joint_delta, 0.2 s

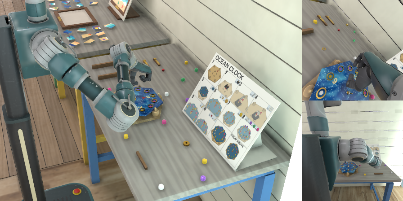R joints 43 38 -57 130 29 -92 55, 452 -45 87, 0 -2 -100, 98 22 -1, 15, tips 17 26 106, 17 68 107, 6 44 75, -10 40 66, -21 39 59. Torso joints 733. Base. Camera -107 -1538 1049, 32 77 -55, 93 -38 0

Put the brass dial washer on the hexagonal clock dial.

R531394451435450463530501t500500500i500500500m500500500r500500500l500500500 B500500500
